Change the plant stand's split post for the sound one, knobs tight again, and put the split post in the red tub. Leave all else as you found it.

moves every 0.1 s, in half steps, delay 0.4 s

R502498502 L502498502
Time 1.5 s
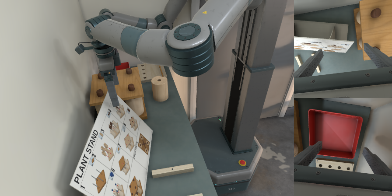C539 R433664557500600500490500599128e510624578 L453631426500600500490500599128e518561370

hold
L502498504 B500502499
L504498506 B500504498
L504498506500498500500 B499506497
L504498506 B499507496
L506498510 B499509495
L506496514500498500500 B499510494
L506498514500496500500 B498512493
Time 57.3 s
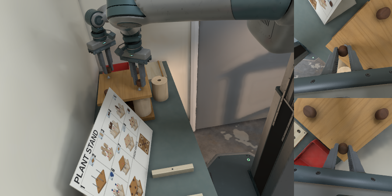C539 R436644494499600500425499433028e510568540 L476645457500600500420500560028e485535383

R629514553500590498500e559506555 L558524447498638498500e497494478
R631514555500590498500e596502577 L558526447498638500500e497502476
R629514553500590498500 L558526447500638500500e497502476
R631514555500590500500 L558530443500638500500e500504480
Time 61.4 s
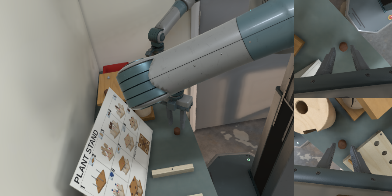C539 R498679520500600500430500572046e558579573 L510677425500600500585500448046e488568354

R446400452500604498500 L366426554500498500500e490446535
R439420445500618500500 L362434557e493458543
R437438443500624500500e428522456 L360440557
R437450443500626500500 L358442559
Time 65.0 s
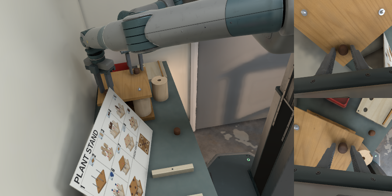C539 R468652496500600500593500538046e532588553 L436652456500600500586500449046e491558395

R502498498500500500460 L504496498500500500460
R502498498500500500460 L504496498500500500460
R502496498500500500460 L504496498500500500471
R504496498500500500490
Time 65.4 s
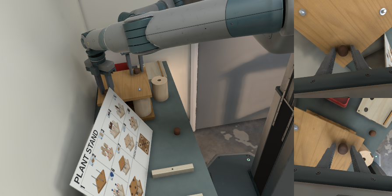C539 R468652496500600500593500538046e532588553 L436652455500600500586500449046e491559395

R504496498500498500490 L504496498500496500500
R504496498500492500490 L504496498500492500500
R504496498500482500500 L504496498500482500500
R504496498500470500500 L504496498500470500500
R502496498500450500500e488484501 L504496498500450500500
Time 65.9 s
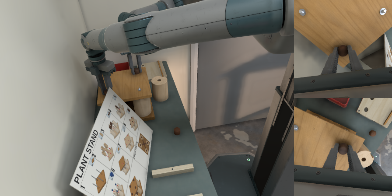C539 R468652496500600500593500538028e532588553 L436652455500600500586500449028e491559395

R502496498500430500500 L504496498500428500500e506500515
R502496498500404500500 L504496498500404500500
R502496498500382500500 L504496498500382500500
R502496498500368500500 L504496498500366500500
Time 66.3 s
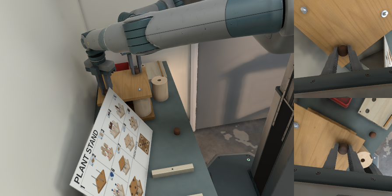C539 R468652496500600500588500547028e532587553 L436652455500600500591500458028e491559395

R502496498500360500500 L504496498500358500500e506500513
R502496498500356500500 L504496498500356500500
R502496498500356500500e487470506 L502496498500356500500
R502496498500356500500 L502496498500356500500
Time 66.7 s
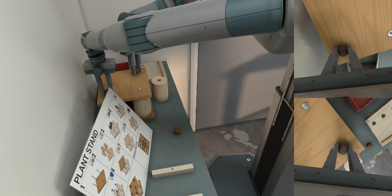C539 R468652496500600500553500585028e531583554 L436652455500600500600500510028e491558395

R502496498500356502500 L502496498500354502500
R502496498500354502500 L502496498500354502500e505500507
R502496498500354502500 L502496498500354502500
R502496498500354500500 L502496498500356502500
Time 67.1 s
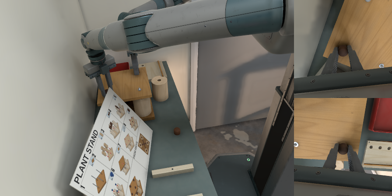C539 R468652496500600500476500597028e529578556 L436652455500600500563500578028e491558396

R502496498500356500500e488474503 L502496498500356502500e506500513
R502496498500356500500 L502496498500356502500
R502496498500356500500 L502496498500354500500
R504496498498356500500 L502496498500354500500e506500515
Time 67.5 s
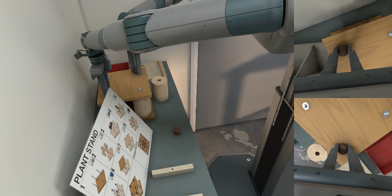C539 R468652496500600500413500550028e527575556 L436652455500600500487500599028e491557395

R504496498498356500500 L504496498500354500500
R504496498498354500500 L503496496500356500500
R504496498498354500500e490476501 L503496496500356500500
R504496498498378500500 L503496496500380500500
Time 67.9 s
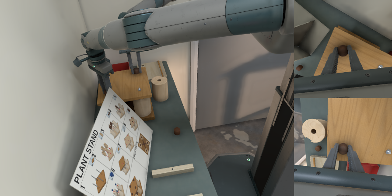C539 R468652496500600500404500473028e526571557 L436652456500600500420500560028e491557396

R504496498498422500500 L503496496500422500500
hold
hold
hold
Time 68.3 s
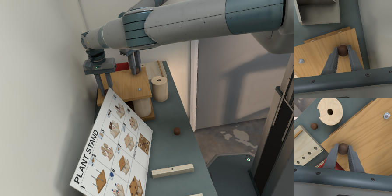C539 R468652496500600500453500412028e525567558 L436652456500600500401500484028e491556396

hold
R504496498498546500510 L504496498500544500510
R504496498498594500500 L504496498500592500500e506508519
R502498498500632500500 L506498497500630500500
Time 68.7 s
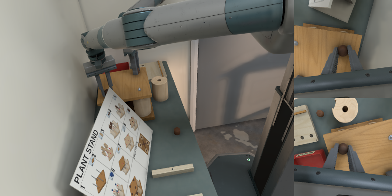C539 R468652496500600500476500403028e525566558 L436652456500600500408500461028e491556395

R502498498500646500500 L506498497500644500500
R502500498500648500500 L504498498500648500500
R502498498500648500500 L503498496500648500500e505510511
R502498498500648500500 L503496496500650500500
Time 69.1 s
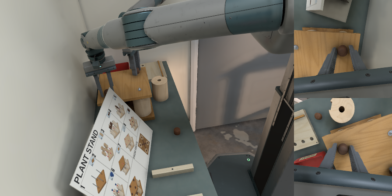C539 R468652496500600500450499413038e525568558 L436652455500600500401500487038e491556396

R502496498500648500500e503520494 L504496498500650500500
R502498498500650500500 L504496498500650500500
R502498498500650500500 L504498498500648500500
R502498498500650500500 L506498497500648500500e505508511
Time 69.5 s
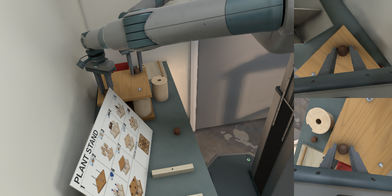C539 R468652496500600500403500477038e527572557 L436652455500600500423500563038e491557396

R502498498500648500500 L503498496500648500500
R504498498500648500500 L503498496500650500500
R504498498500648500500e503524490 L504496498500650500500
R504498500500650498500 L506498497500650500500
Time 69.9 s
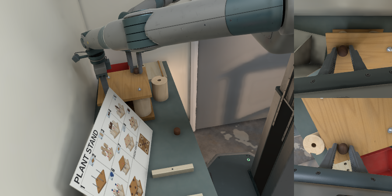C539 R468652496500600500418500557038e528576557 L436652456500600500495500600038e491558396

R502496500500650500500 L506496497500648500500e505504511
R502498498500650498500 L503498496500648500500
R502498498500648500500 L503496496502648500500
R502498498500628500462 L504496498502628500461
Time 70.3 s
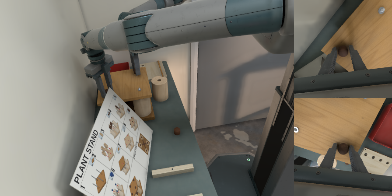C539 R468652496500600500486500599038e530580556 L436652456500600500570500571038e491558395

R502498498502548500500 L504496498500548500500
R502496498502460500500 L504496498500460502500e503500510
R502496498500390500500 L504496498500392502500
R502496498500362500500 L504496498500362502500
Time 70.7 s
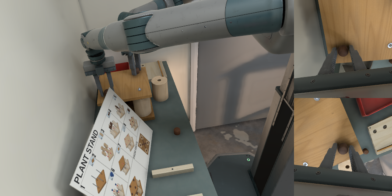C539 R468652496500600500563500577037e531585554 L436652456501600500600499497038e491559395

R502496498500352500500e485466508 L504496498500352500500e503500512
R502496498500352500500 L504496498500352500500
R502496498500350502500 L504496498500352500500
R502496498500352502500 L504496498500352500500e505500511
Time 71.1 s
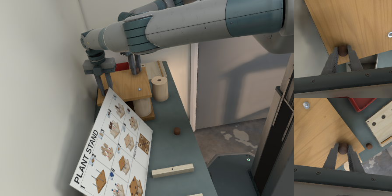C539 R468652496500600500550500587028e530583554 L436652456500600500599500513028e491558395

R502496498500350502500 L504496498500350500500
R502496498500352502500 L504496498498350500500
R502496498500350502500 L504496498498350500500
R502496498500350502500 L504496498498350500500e508502519
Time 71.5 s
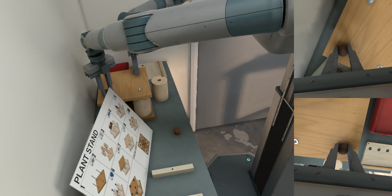C539 R468652496500600500470500595028e529578556 L436652456500600500558500582028e491558395

R502496496500350502500 L504496498500350500500
R502496496500352500500e488472503 L504496498500352500500
R502496496498352500500 L504496498500352500500
R503496496498350500500 L504496498500352500500e504500520
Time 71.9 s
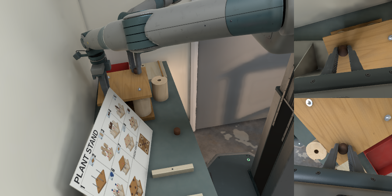C539 R468652496500600500409500542028e527574557 L436652455500600500478500598028e491557395

R503496496498350500500 L504496498498350500500
R504496498498350500500 L504496498500350500500
R504496498498364500500 L504496498500364500500
R504496498498406500500 L504496498500406500500
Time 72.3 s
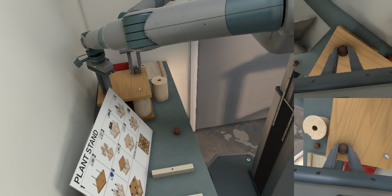C539 R468652496500600500407500462028e526570557 L436652455500600500414500550028e491556395

L504496498500450500500
hold
hold
hold
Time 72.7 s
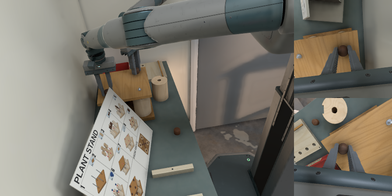C539 R468652496500600500463500407028e525567558 L436652455500600500404500473028e491556396

R504498498498546500510 L504498498500546500510
R504498498498592500500e502510498 L504498498500592500500e508506515
R502498498498632500500 L504498498500632500500
R502498500500646500500 L504496498500644500500
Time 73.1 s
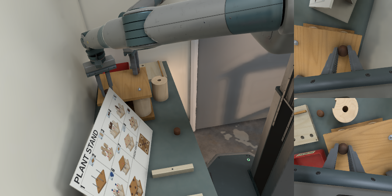C539 R468652496500600500476500403028e525567558 L436652455500600500408500460028e491556396

R502498498500648500500 L503496496500648500500
R502498498500648500500 L503498496500648500500e505510507
R502496498500648500500 L503498496500650500500
R502496498500650500500 L503498496500650500500
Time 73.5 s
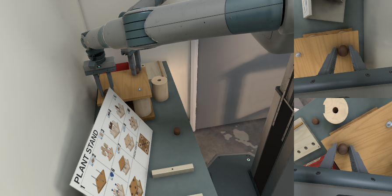C539 R468652496500600500434499425038e526569558 L436652456500600500400500507038e491556396

R502498498500650500500e503522492 L504496498500650500500e505508509
R504498498500650500500 L503496496500648500500
R502498498500648500500 L503496496500648500500
R504498498500648500500 L503496496500648500500
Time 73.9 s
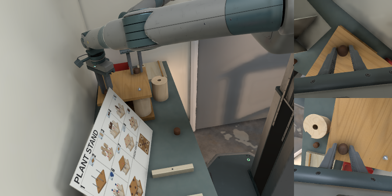C539 R468652496500600500400500498038e527573557 L436652456500600500437500578038e491557396

R502498498500648500500 L504498498500650500500e506508513
R502498498500650498500 L504498498500650500500
R502498498500650498500e503524488 L504498498500650500500
R502498500500650500500 L504496498500648500500
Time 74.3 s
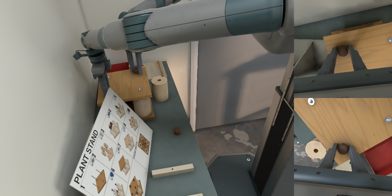C539 R468652496499600500431500572038e528576556 L436652456500600500515500599038e491557395

R504498498502648500500 L505498495500648500500
R504498498500648500500 L505498495500648500500e505508511
R504498498500628500462 L503498496500628500461
R502498498500548500500 L504496498500548500500
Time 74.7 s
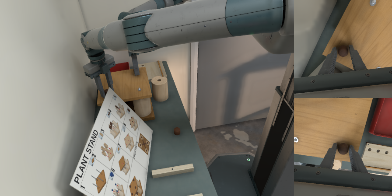C539 R468652496500600500507500600038e530581555 L436652456500600500583500555038e491558395

R502498498500460500500 L504496500500460500500
R502498498500390500500 L504496498500392502500e501500512
R502498498500362500500 L504496498500362502500
R502498498500352500500 L504496498500352502500
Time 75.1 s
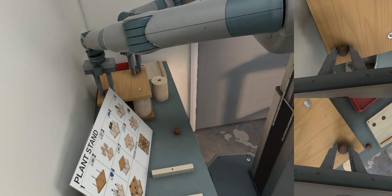C539 R468652496500600500575500566028e531585554 L436652455500600500598500481029e491558395

R502498498500352500500e485466508 L502496498500350500500
R502498498500350500500 L502496498500350500500
R502498498500350500500 L502496498500350500500e506498515
R502498498500350500500 L502496498500352500500
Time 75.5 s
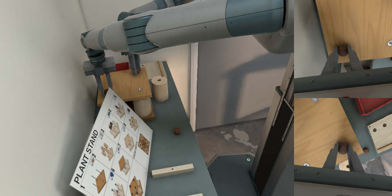C539 R468652496500600500531500595028e530581555 L436652455500600500594500533028e491558395

R502498498500352500500 L502496498500352500500
R502498496500352500500 L502496498500352500500
R502498496500352500500 L502496498500350502500e503500512
R502498496500350500500 L502496498498350500500
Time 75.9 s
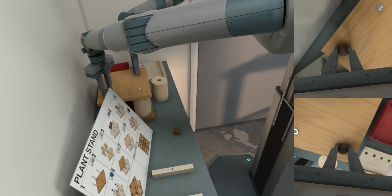C539 R468652496500600500451500587028e528576556 L436652455500600500539500592028e491557395

R502498496500350500500 L502496496498350500500
R503498496500350500500 L502496496498350500500
R503498496500350500500 L502496496500352500500e504498514
R503498496500350500500e488476501 L502496496500352500500
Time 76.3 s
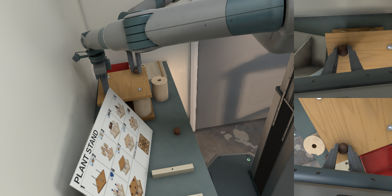C539 R468652497500600500403500523028e527572557 L436652456500600500459500591028e491557395

R503498496500350500500 L503496496500352500500
R503498496500364500500 L503496496500364500500
R503498496500406500500 L503496496500406500500
L503496496500450500500
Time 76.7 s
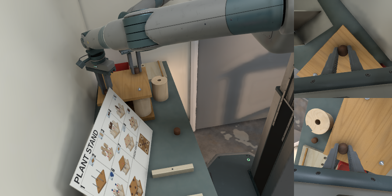C539 R468652497500600500417500444028e526569557 L436652456500600500405500531028e491556396

hold
hold
hold
R504498498500546500510 L503496496500544500510
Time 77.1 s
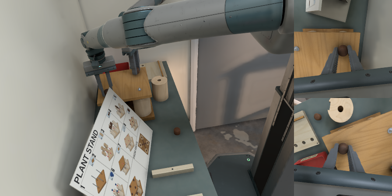C539 R468652496500600500472500404028e525566558 L436652456500600500407500464028e491555396

R504498498500592500500 L503496496500592500500
R504498498500632500500 L503496496500630500500e506510515
R502496500500644500500 L506498497500644500500
R502498500500648500500 L504496498500648500500
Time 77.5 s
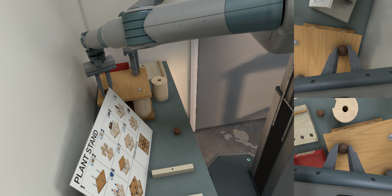C539 R468652496500600500476500403031e525566558 L436652456500600500408500461028e491556396

R502498500500648500500e501516494 L506496499500650500500
R502498498500650500500 L504498498500650500500
R502496496500650500500 L503498496500648500500e507506507
R502496496500650500500 L503498496500648500500
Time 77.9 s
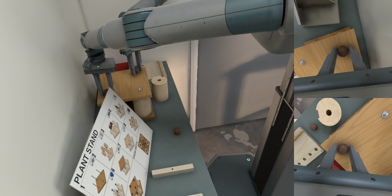C539 R468652496500600500420500440038e526570558 L436652455500600500404500527038e491556396

R504498498500648500500 L503496496500648500500
R502498500500648500500 L504496498500650500500
R504498498500648500500 L504498498500650500500e507508511
R502498498500650500500 L506498497500650500500
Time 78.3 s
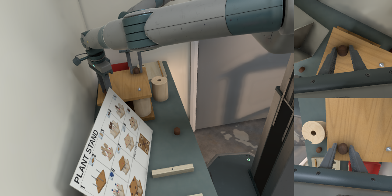C539 R468652496500600500402500519038e527573557 L436652455500600500455500589038e491557395

R502498498500650500500 L504498498500648500500
R502498498500650498500 L504498498500648500500
R502498500500648498500e505526487 L503498496500648500500e505508509
R502498500500648500500 L504498498500650500500
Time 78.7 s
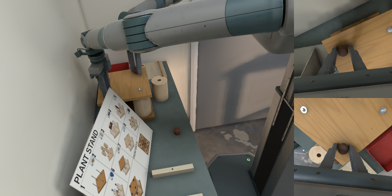C539 R468652496499600500447500585038e529577556 L436652456500600500535500594038e491557395

R502498498502648500500 L503496496500650500500
R504498498500628500462 L504496498500628500461
R504498498500548500500 L506496497500548500500e505502509
R504498498500460500500 L503496496500458502500
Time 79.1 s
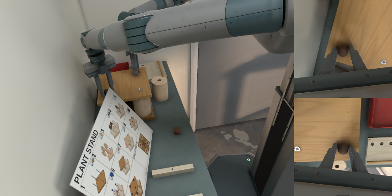C539 R468652496500600500527500596038e530582555 L436652456500600500593500537038e491558395

R502498498500390500500e489474507 L503496496500390502500
R502498498500362500500 L503496496500362502500
R502498498500352500500 L503496496500354502500e503500510
R502498498500352500500 L503496496500352502500
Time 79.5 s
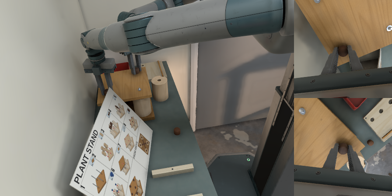C539 R468652496500600500575500566028e531584554 L436652456500600500598500481029e491558395

R502498498500352500500 L503496496500352500500
R502498498500352500500 L504496498500350500500e506500513
R502498498500350500500 L504496498500350500500
R502498498500350500500 L504496498500350500500
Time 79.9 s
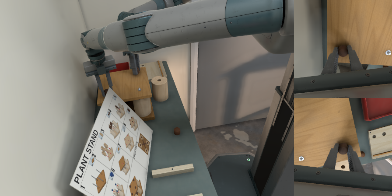C539 R468652496500600500511500599028e529579555 L436652456500600500585500552029e491558395

R502498498498350500500e488472503 L504496498500352500500
R502498498498352500500 L504496498500352500500
R502498496500352500500 L504496498500350500500e506498515
R502498496500352500500 L504496498500350500500
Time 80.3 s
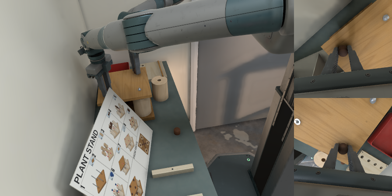C539 R468652496500600501434500575028e528576556 L436652456500600500519500598029e491557395

R503498496500350500500 L504496498500350500500
R503498496500350500500 L504496498500352500500
R504498498500350500500 L504496498500352500500e504502520
R504498498500350500500 L504496498500350500500
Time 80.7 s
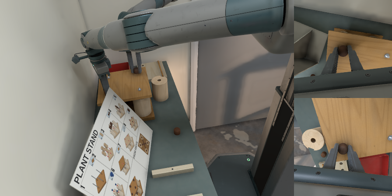C539 R468652496500600500400500503028e526571557 L436652455500600500441500581029e491556395

R504498498500364500500 L504496498500364500500
R504498498500406500500 L504496498500406500500
R504498498500450500500 L504496498500450500500
hold
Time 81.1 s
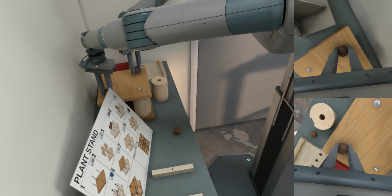C539 R468652496500600500431500428028e525568558 L436652455500600500401500511029e491556396

hold
hold
R504498498500546500510e498504496 L502496498500546500510
R504498498500594500500 L502496498500592500509
